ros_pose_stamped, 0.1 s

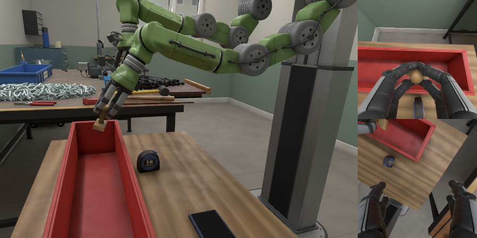R 658 -112 941, 3 12 -99, 49 -87 -9, 126, tips 18 -74 147, 18 74 147, -18 74 147, -18 -74 147. L 767 117 859, 56 1 -83, 1 -100 -1, 0, tips 18 3 145, 18 -6 146, -18 -5 145, -18 4 145. Camera 786 819 1047, -32 -90 -28, -94 32 4
right_pose: {position: {x: 0.6579, y: -0.1124, z: 0.9408}, orientation: {x: -0.966, y: -0.250, z: -0.028, w: 0.055}}
right_gripper: {position: 0.1261}
right_thumb: {thumb_x: 0.0184, thumb_y: -0.0739, thumb_z: 0.1467}
right_index: {index_x: 0.0184, index_y: 0.0737, index_z: 0.1467}
right_middle: {middle_x: -0.0184, middle_y: 0.0737, middle_z: 0.1467}
right_ring: {ring_x: -0.0184, ring_y: -0.0737, ring_z: 0.1467}
left_pose: {position: {x: 0.7674, y: 0.1168, z: 0.8592}, orientation: {x: -0.957, y: -0.004, z: -0.291, w: 0.004}}
left_gripper: {position: 0.0000}
left_thumb: {thumb_x: 0.0183, thumb_y: 0.0030, thumb_z: 0.1451}
left_index: {index_x: 0.0184, index_y: -0.0061, index_z: 0.1456}
left_middle: {middle_x: -0.0184, middle_y: -0.0052, middle_z: 0.1450}
left_ring: {ring_x: -0.0184, ring_y: 0.0040, ring_z: 0.1445}

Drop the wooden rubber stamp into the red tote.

right_pose: {position: {x: 0.6578, y: -0.1125, z: 0.9406}, orientation: {x: -0.966, y: -0.250, z: -0.028, w: 0.056}}
right_thumb: {thumb_x: 0.0184, thumb_y: -0.0738, thumb_z: 0.1467}
right_index: {index_x: 0.0184, index_y: 0.0736, index_z: 0.1467}
right_middle: {middle_x: -0.0184, middle_y: 0.0736, middle_z: 0.1467}
right_ring: {ring_x: -0.0184, ring_y: -0.0736, ring_z: 0.1467}
left_pose: {position: {x: 0.8060, y: 0.1105, z: 0.8600}, orientation: {x: -0.959, y: 0.000, z: -0.282, w: 0.001}}
left_thumb: {thumb_x: 0.0179, thumb_y: -0.0234, thumb_z: 0.1265}
left_index: {index_x: 0.0184, index_y: 0.0321, index_z: 0.1166}
left_middle: {middle_x: -0.0184, middle_y: 0.0316, middle_z: 0.1171}
left_ring: {ring_x: -0.0184, ring_y: -0.0318, ring_z: 0.1176}
